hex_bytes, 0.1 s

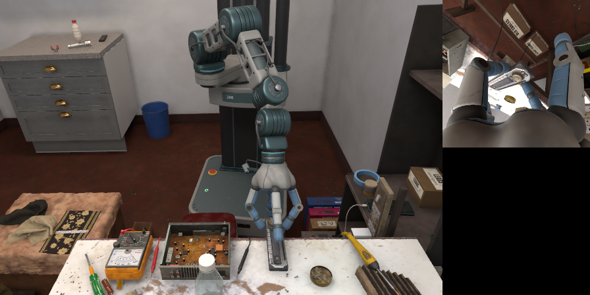R 109 631 640, -2 89 -45, 100 0 -4, 43, tips 0 -31 157, 100 0 155, 0 31 157, -110 0 150. Camera 652, -2 52 85, 100 4 0

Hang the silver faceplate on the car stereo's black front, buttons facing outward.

800800800800800800A9680080080081E8007F08007F47FF7EC8007EC
